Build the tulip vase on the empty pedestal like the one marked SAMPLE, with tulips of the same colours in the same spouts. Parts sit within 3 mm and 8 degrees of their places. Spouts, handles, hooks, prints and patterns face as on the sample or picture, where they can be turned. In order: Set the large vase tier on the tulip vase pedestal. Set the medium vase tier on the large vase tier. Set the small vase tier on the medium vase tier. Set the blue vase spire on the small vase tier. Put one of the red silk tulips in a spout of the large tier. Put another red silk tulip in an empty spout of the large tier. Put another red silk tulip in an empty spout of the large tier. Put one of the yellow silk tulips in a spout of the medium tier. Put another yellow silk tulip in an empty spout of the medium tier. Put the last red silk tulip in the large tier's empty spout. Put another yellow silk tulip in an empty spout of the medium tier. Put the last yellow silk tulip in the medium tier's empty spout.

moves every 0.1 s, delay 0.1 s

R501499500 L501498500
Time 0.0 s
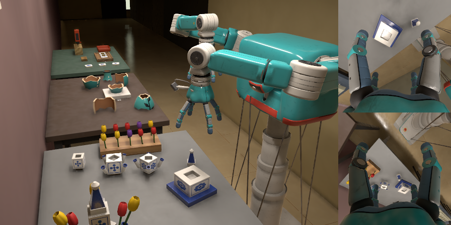C524 R537597567500600500536499407126t500427623i572500623m500572623r428500623e514555636 L524609480500600500464500593126t500573623i573500623m500427623r427500623e590564450

B500500504
B500500513
L501499501 B500500527
L502499500 B500501541
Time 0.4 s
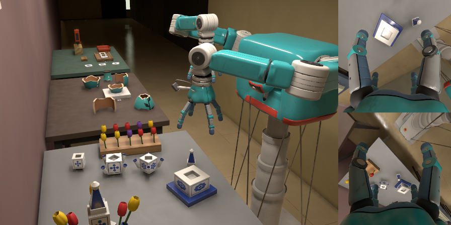C524 R537597565501600500539499408126t500427623i572500623m500572623r428500623e512555632 L527609477500600500461500592126t500573623i573500623m500427623r427500623e594564449

L502499499 B500502552
L501499499 B500504560
R500499499 B500505568
L501499500 B500508573
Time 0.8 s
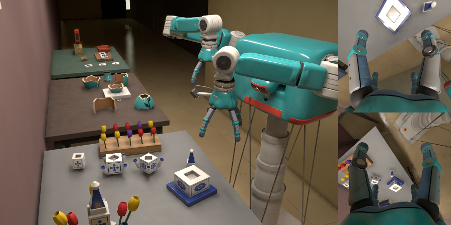C524 R540597551501600500555499416126t500427623i572500623m500572623r428500623e503555613 L545609463500600500445500584126t500573623i573500623m500427623r427500623e616564447

B500510573
B501513571
R500499500 L500499500 B501516570
B502518565
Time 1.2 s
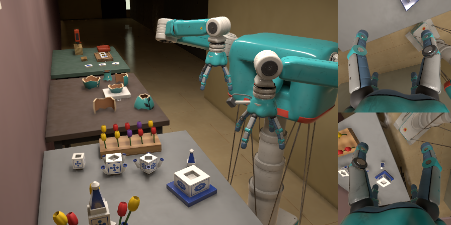C524 R546597536501600500571499430126t500427623i572500623m500572623r428500623e497555588 L570609450500600500429500570126t500573623i573500623m500427623r427500623e643564450

B503521558
B503523546
L499499500 B503525530
L498498502 B503526521
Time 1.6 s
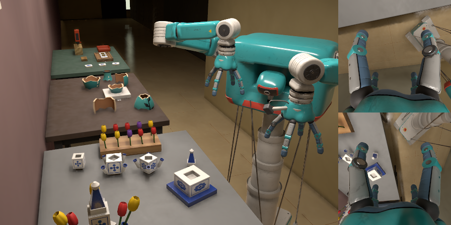C524 R552597525501600500581499441126t500427623i572500623m500572623r428500623e495555570 L588609444500600500419500559126t500573623i573500623m500427623r427500623e660564456

R501498502 B503527509
B510528505
B523529514
B539529514
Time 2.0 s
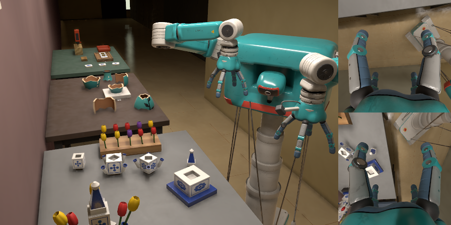C524 R553596518500600499585499447126t500427623i572500623m500572623r428500623e493555558 L595608440500600499415500553126t500573623i573500623m500427623r427500623e665564455

B549527514
B553527516
B549527511
B540527503
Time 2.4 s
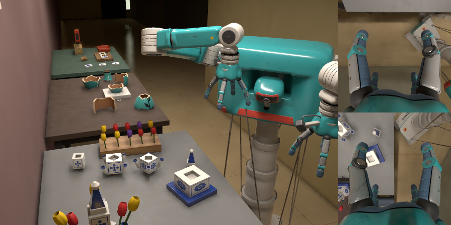C524 R548597492501600500590499456126t500427623i572500623m500572623r428500623e485555527 L598609419500600500410500544126t500573623i573500623m500427623r427500623e667564442

B526528493
L500496504
hold
hold
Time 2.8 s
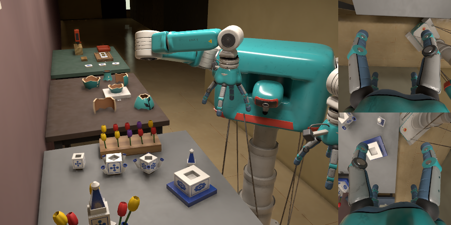C524 R545597488501600500589499455126t500427623i572500623m500572623r428500623e482555523 L593608414500600500411500546126t500573623i573500623m500427623r427500623e662564435

hold
L502501498
R500499501
hold
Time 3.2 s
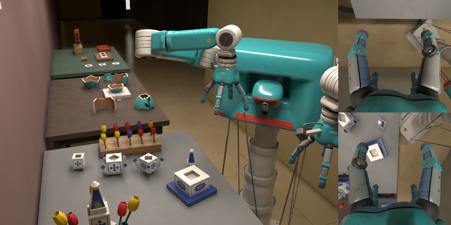C524 R545597488501600500589499455126t500427623i572500623m500572623r428500623e482555523 L593609414500600500411500545126t500573623i573500623m500427623r427500623e662564435

L501498501
hold
hold
R494502503500502500500t500507500i493500500m500493500r507500500 B500500499
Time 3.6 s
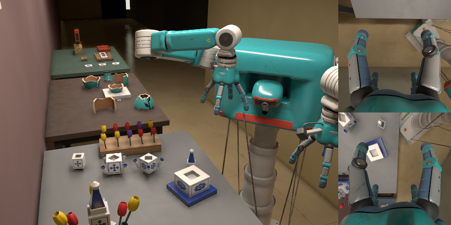C524 R545597487501600500589499455126t500427623i572500623m500572623r428500623e482555523 L594609413500600500411500545126t500573623i573500623m500427623r427500623e663564436

R486505503500504500500t500512500i488500500m500488500r512500500
R473511504500508500500t500511500i489500500m500489500r511500500
R461517505500511500500t500509499i490500499m500490499r510500499 L499499501
R454520506500513500500t500506500i490500500m500490500r510500500
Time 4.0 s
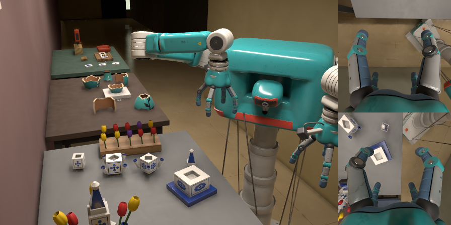C524 R534602489501600500584499446105t500441623i559500624m500559624r441500624e475559530 L594609413500600500411500545126t500573623i573500623m500427623r427500623e663564436

R452521507500514500500t500505500i489500500m500489500r511500500
R451522507500515501500t500505500i490500500m500490500r510500500 L500498501
R451522507500514501500t500506500i496500500m500496500r504500500
R450522506500514500500t500508500i496500500m500496500r504500500
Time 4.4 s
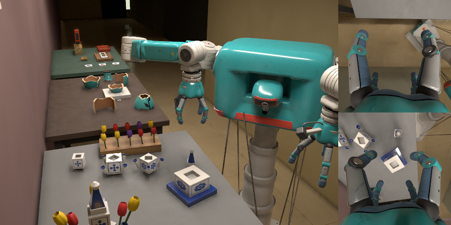C524 R513612491501600500571500429087t500447623i548500623m500548623r452500623e465565546 L594609414500600500411500545126t500573623i573500623m500427623r427500623e662564436

R450521506500514500500t500498500i497500500m500497500r503500500e488505534
R451521507500514501500t500501500i490500499m500490499r510500499e491506530
R451521507500515501500t500503500i499500500m500499500r501500500e493506527
R451522506500515500500t500505500 L501499501
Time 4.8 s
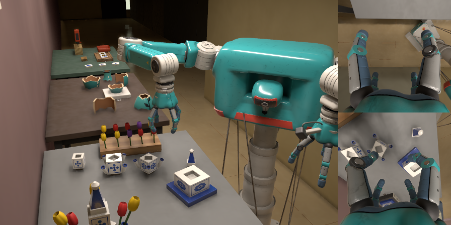C524 R491622493500600500554500416078t500450623i542500623m500542623r458500623e460568559 L594609414500600500411500545126t500573623i573500623m500427623r427500623e662564436

R451522505499514500500t500504500 L502499501
R451522505500514500500
R451521506500514501500
R451521506500514501500
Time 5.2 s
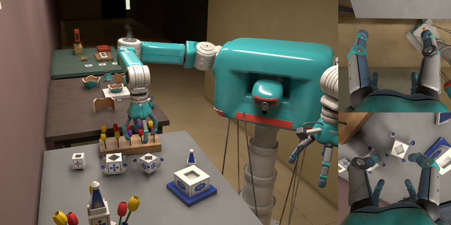C524 R470632495501600500535500406078t500454623i545500623m500545623r455500623e459571567 L594609414500600500411500545126t500573623i573500623m500427623r427500623e663564436

R452522506500514501500
R458524506500512500500
R467525504499510500500
R481521503
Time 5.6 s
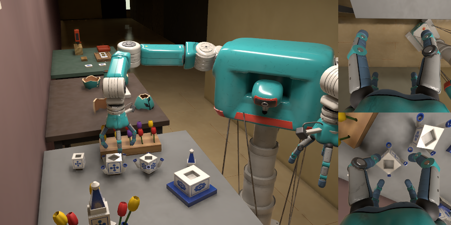C524 R451643497501600500517500401078t500454623i545500623m500545623r455500623e459576569 L594609414500600500411500545126t500573623i573500623m500427623r427500623e663564436

R493516501500502501500
R500508500
R501502501
hold
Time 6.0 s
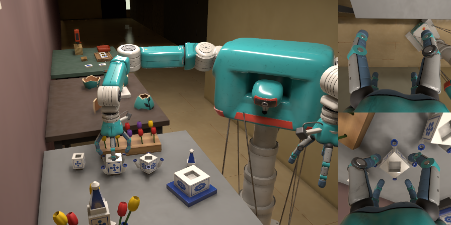C524 R449648497500600500515500401078t500454623i545500623m500545623r455500623e459578568 L594609414500600500411500545126t500573623i573500623m500427623r427500623e663564436

L500498501
hold
hold
R501498500
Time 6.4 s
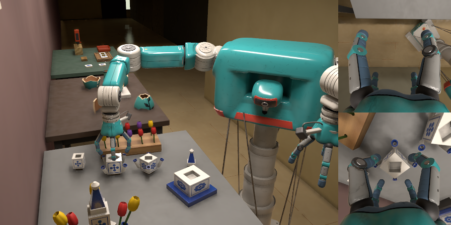C524 R449648497500600500515500401078t500454623i545500623m500545623r455500623e459578568 L594609414500600500411500545126t500573623i573500623m500427623r427500623e662564436

R501497501
R501497501
hold
hold
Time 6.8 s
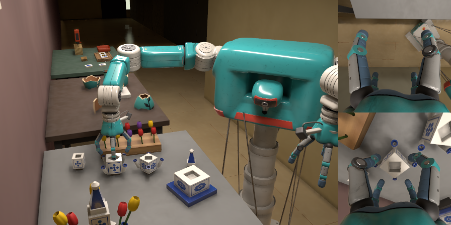C524 R449647497500600500515500401078t500454623i545500623m500545623r455500623e459578568 L594609414500600500411500545126t500573623i573500623m500427623r427500623e662564436

R500502499t500504500i496500500m500496500r504500500
R499507498t500505500i495500500m500495500r505500500
R499513499500499499500t500505500
R499516500t500505500i495500500m500495500r505500500
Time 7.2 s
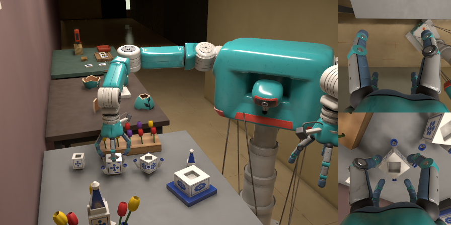C524 R449650497500600500516500401069t500459623i542500623m500542623r458500623e459580567 L594609414500600500411500545126t500573623i573500623m500427623r427500623e662564436

R500516500t500505500i495500500m500495500r505500500e501505498
R501513501t500505500i495500500m500495500r505500500e500504496
R500507501t500506500i495500500m500495500r505500500
R500503501t500506500i495500500m500495500r505500500
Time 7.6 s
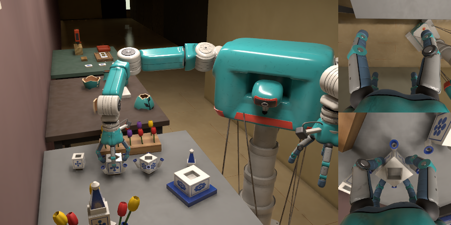C524 R449657497501600501516500401058t500465623i536500623m500536623r464500623e459582566 L594609414500600500411500545126t500573623i573500623m500427623r427500623e662565436

R500498500t500506500i494500500m500494500r506500500
Rt500501500i494500500m500494500r506500500
Rt500502499i499500499m500498499r502500499
Rt500508497i490500497m500490497r510500497
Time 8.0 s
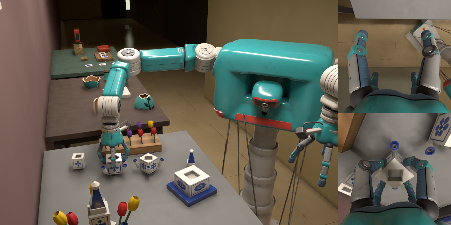C524 R449657497501600500516500401053t500467624i533500624m500533624r467500624e459582566 L594608414500600500411500545126t500573623i573500623m500427623r427500623e662565436

R501498501t500515495i482500493m500481493r519500493
R501495501t500519493i475500490m500475490r525500490
R501490500i476500491
R502483499m500476491r524500491
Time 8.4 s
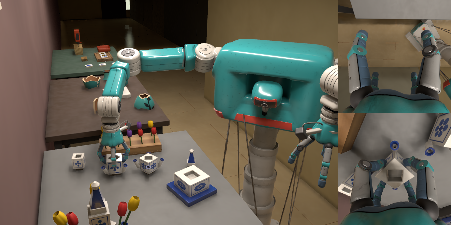C524 R449656497501600500516500401050t500469623i532500623m500532623r468500623e459582566 L593609414500600500411500545126t500573623i573500623m500427623r427500623e662565436

R506476498499499501500
R515468495500496500500
R525460491500494500500
R534460487500492500500
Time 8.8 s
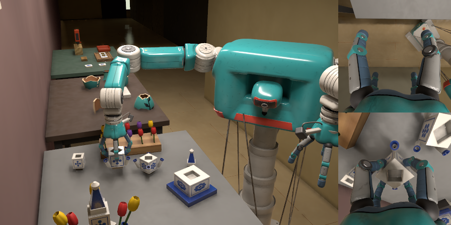C524 R455644494501600500521500402050t500469623i531500623m500532623r468500623e459577566 L593609414500600500411500545126t500573623i573500623m500427623r427500623e662565436

R540466485500491500500
R545476484500491500500
R547483482500492500500e504497479
R544489483500492500500e505498477
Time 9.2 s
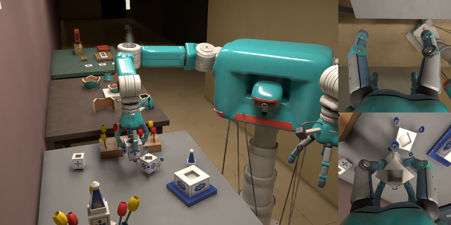C524 R473634487500600500533500406050t500469623i532500623m500532623r468500623e460575559 L594609414500600500411500545126t500573623i573500623m500427623r427500623e662565436

R539493485500493500500e506500476
R536496487500494500500e506502478
R536497487499494500500e507503477
R541497485499493499500e510502472
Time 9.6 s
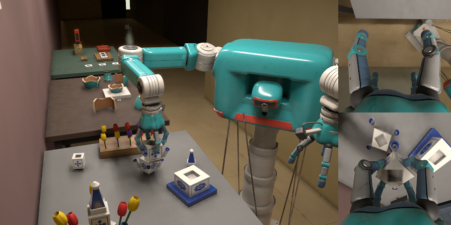C524 R489633481500600500542500409050t500469623i531500623m500532623r468500623e463575549 L593609414500600500411500545126t500573623i573500623m500427623r427500623e662565436

R546497483500493499500
R546496482500493500500
R542497484500493500500
R536497487500494500500
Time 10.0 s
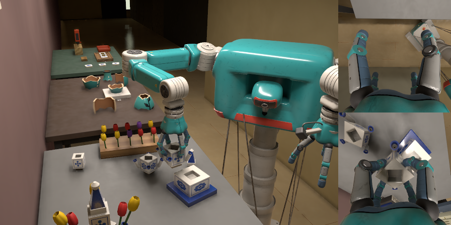C524 R508634473501600501552500415050t500469623i531500623m500532623r468500623e469577535 L594609413500600500411500545126t500573623i573500623m500427623r427500623e662565436

R530499489499495500500
R521503492499497500500
R513506496500498500500
R505503499
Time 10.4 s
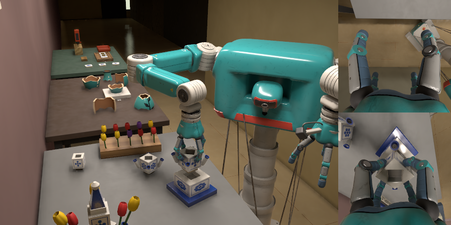C524 R518636470500600500556500417050t500469623i532500623m500532623r468500623e474579528 L594609413500600500411500545126t500573623i573500623m500427623r427500623e662565436

R502499501
hold
hold
hold
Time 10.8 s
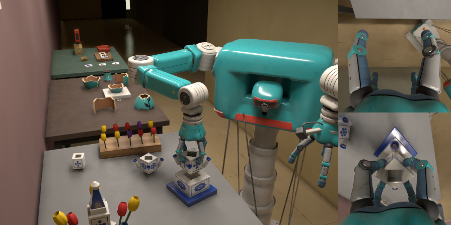C524 R518636470501600500557500418050t500469623i532500623m500532623r468500623e474579528 L594609414500600500411500545126t500573623i573500623m500427623r427500623e662565436

hold
R502499501
R503502501499499500500
R503505501
R501505501
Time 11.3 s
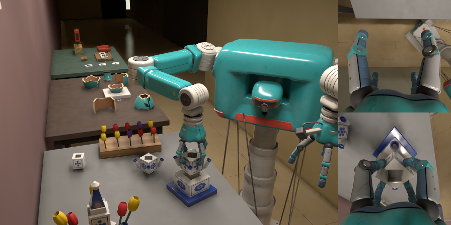C524 R519638470501600500557499418050t500469623i532500623m500532623r468500623e474580528 L594609414500600500411500545126t500573623i573500623m500427623r427500623e662565436

R501505501
R501506501
R501506501
R500504501
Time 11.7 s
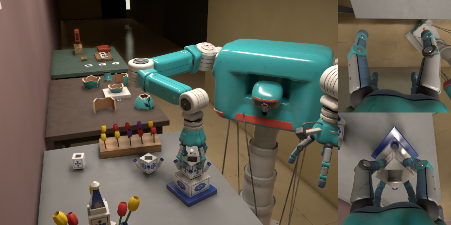C524 R519642470501600500557499418050t500469623i532500623m500532623r468500623e474583528 L594609414500600500411500545126t500573623i573500623m500427623r427500623e662565436

R501501501
hold
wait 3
R500498501t500513496i482500494m500481494r518500494
Rt500505499i494500499m500493499r506500499
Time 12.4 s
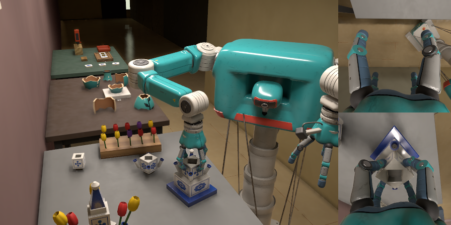C524 R519643470501600500557499418051t500469623i532500623m500533623r468500623e475583527 L594609414500600500411500545126t500573623i573500623m500427623r427500623e662565436

Rt500499500i501500500m500501500r499500500
R500496501t500498500i502500500m500502500r498500500
R500492502t500497500i503500500m500503500r497500500
R500486502t500496500i504500500m500503500r496500500
R496480505500499500500t500492500i507500500m500507500r493500500e496487505
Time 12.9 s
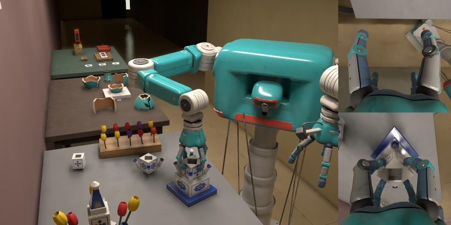C524 R519641470501600500557499418058t500465623i535500623m500536623r464500623e474582528 L594609414500600500411500545126t500573623i573500623m500427623r427500623e662565436

R491477508500498500500
R485481513500498500500m500504500
R480487517500497500500
R472495522500495500500
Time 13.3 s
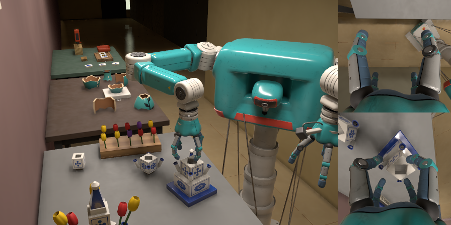C524 R513633475501600500560499420069t500459623i541500623m500541623r459500623e470577534 L594609414500600500411500545126t500573623i573500623m500427623r427500623e662565436

R466501527500494500500i501500500
R462507530500494500500
R461510531500494501500
R461513531500493501500
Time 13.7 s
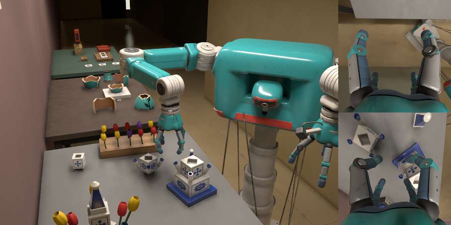C524 R497636486500600499567499426070t500458623i541500623m500542623r459500623e462576551 L594609414500600500411500545126t500573623i573500623m500427623r427500623e662565436

R462514530501493500500
R467518526501495500500e493499533
R473520521500496500500e496500525
R485519513
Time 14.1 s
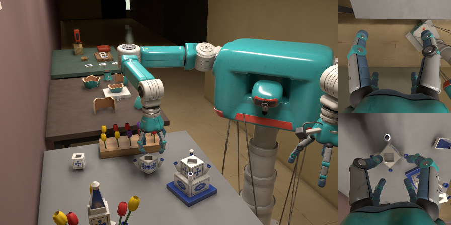C524 R482644497500600500573500432070t500458623i541500623m500542623r459500623e459576565 L594609414500600500411500545126t500573623i573500623m500427623r427500623e662565436

R494515505
R499508501
hold
hold
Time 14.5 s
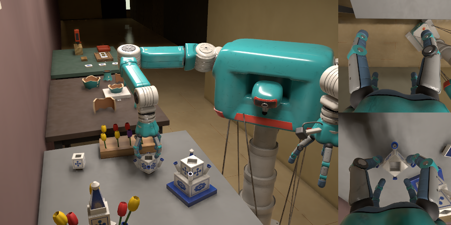C524 R481649498500600500573500432070t500458623i541500623m500542623r459500623e459578566 L594609414500600500411500545126t500573623i573500623m500427623r427500623e662565436

hold
R501502500500499500500t500505500i495500500m500495500r505500500
R502506500500498501500
R501511500t500505500i495500500m500495500r505500500
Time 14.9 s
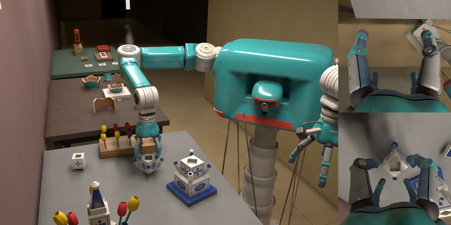C524 R481650498500600500574500433063t500462623i538500623m500539624r462500623e459579565 L594609414500600500411500545126t500573623i573500623m500427623r427500623e662565436

R501515500t500505500i495500500m500494500r505500500
R500515501t500505500i495500500m500494500r505500500
R500512501t500505500i495500500m500494500r505500500
R501507501t500505500i495500500m500494500r506500500
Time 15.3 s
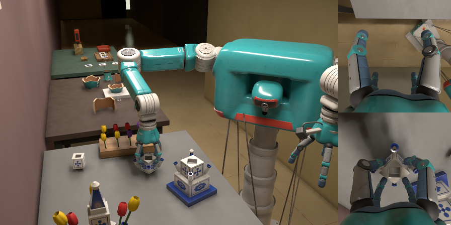C524 R481656498500600500575500433051t500468623i533500623m500532624r467500623e459582564 L594609414500600500411500545126t500573623i573500623m500427623r427500623e662565436

R501503501t500505500i495500500m500494500r506500500
Rt500505500i495500500m500494500r506500500
Rt500500499i495500500m500499500r500500499
Rt500504499i495500499m500493498r506500498
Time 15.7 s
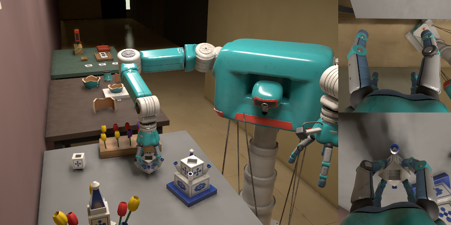C524 R481657498499600500575500433045t500471624i529500624m500529624r470500624e459583564 L594609414500600500411500545126t500573623i573500623m500427623r427500623e662565436

Rt500511496i487500495m500484494r515500495
Rt500517494i479500491m500477490r523500491
Rt500518493i477500490m500475489r525500490
R500497500t500517493
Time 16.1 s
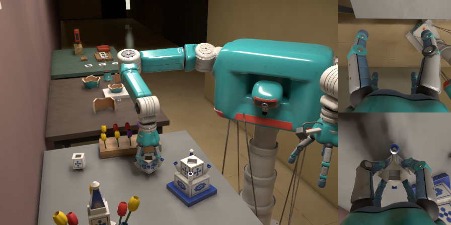C524 R481657498500600500574500433042t500472623i528500623m500528623r472500623e459583564 L594609414500600500411500545126t500573623i573500623m500427623r427500623e662565436

R500494500
R502489500
R504483499500499500500
R511477496500496500500
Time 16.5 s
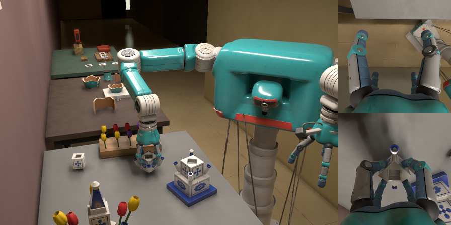C524 R482654498500600500575500434042t500472623i528500623m500528623r472500623e459581564 L594609414500600500411500545126t500573623i573500623m500427623r427500623e662565436

R520470491500492500500
R529466487500489500500
R534465485500487500500
R536465485500486500500e506488473
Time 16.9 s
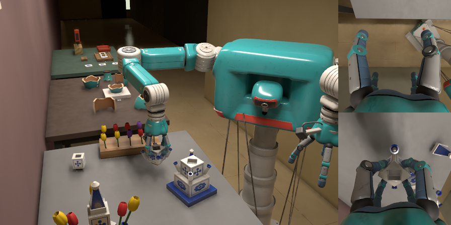C524 R493641493500600500584500446042t500472623i528500623m500528623r472500623e460578557 L594609414500600500411500545126t500573623i573500623m500427623r427500623e662565436

R535465484500487500500e509486472
R535466483500487500500
R535467480500486500500
R533471478500486500500
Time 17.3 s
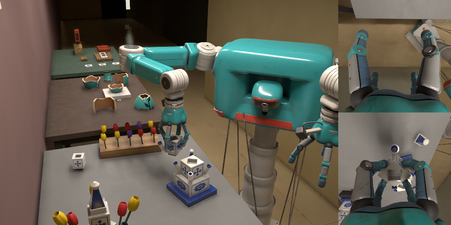C524 R508628485499600500593501464042t500472623i528500623m500528623r472500623e465573544 L594609414500600500411500545126t500573623i573500623m500427623r427500623e662565436

R529476476499487500500
R523484475499489500500
R517493474500491500500
R511501478500493500500
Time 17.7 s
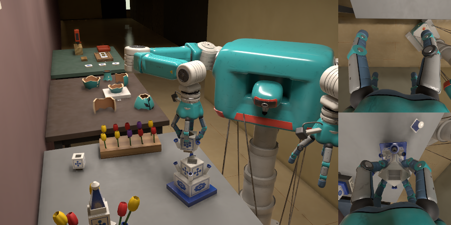C524 R518621474499600500598501480042t500472623i528500623m500528623r472500623e472571531 L594609414500600500411500545126t500573623i573500623m500427623r427500623e662565436

R506506486500496500500
R503506494
R501502499
hold
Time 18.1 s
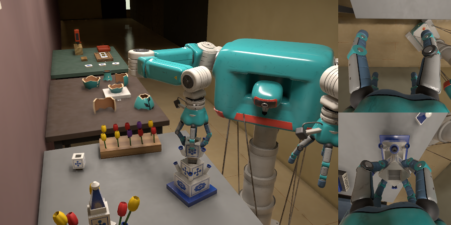C524 R519624470499600500599501484042t500472623i528500623m500528623r472500623e475573527 L594609414500600500411500545126t500573623i573500623m500427623r427500623e662565436

hold
R500499500499500500500
R499501500
R499504500499500500500
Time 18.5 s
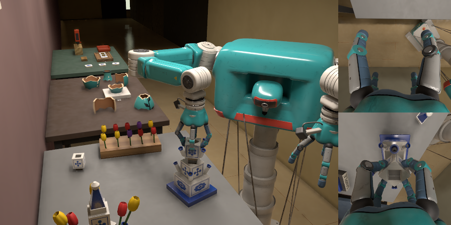C524 R519625469499600499599500484042t500472623i528500623m500528623r472500623e475573527 L594609414500600500411500545126t500573623i573500623m500427623r427500623e662565436

R500505501
R501506501
R501507501
R501507501
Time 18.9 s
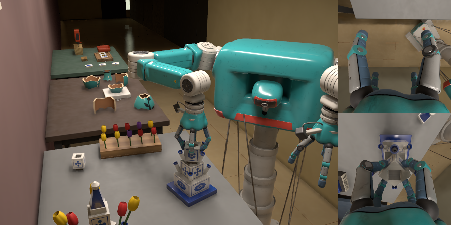C524 R519629469499600499599500484042t500472623i528500623m500528623r472500623e474575527 L594609414500600500411500545126t500573623i573500623m500427623r427500623e662565436

R501506501
hold
hold
hold
